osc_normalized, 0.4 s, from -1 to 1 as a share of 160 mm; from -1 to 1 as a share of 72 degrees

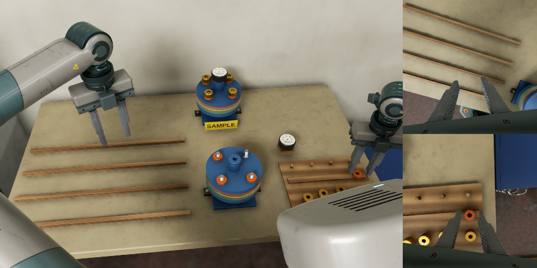R 492 -369 897, 0 0 -100, -30 -95 0, 39. L 586 296 1063, 0 0 -100, 36 -93 0, 50. Camera -33 176 1688, 68 -11 -73, -17 -99 -1

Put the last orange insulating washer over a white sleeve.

[0.005, 0.005, -0.081, 0.000, 0.000, 0.000, 0.39, 0.000, 0.002, -0.001, 0.000, 0.000, 0.000, 0.22]
